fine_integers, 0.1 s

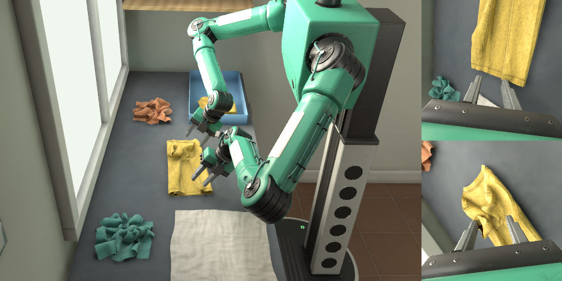R 448 -84 868, 42 -19 -89, -82 33 -46, 56. L 431 140 846, 57 -3 -82, -82 -6 -57, 38. Base. Camera 460 1300 1782, -4 -83 -55, -100 3 3
44795,-8437,86773,-15787,23532,-5872,5556,43081,14002,84632,-19403,18444,-6434,3842,0,0,0

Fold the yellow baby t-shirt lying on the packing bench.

45001,-8439,87754,-16252,24217,-4601,5556,42512,14392,85518,-20306,18906,-5450,3842,10,2,0
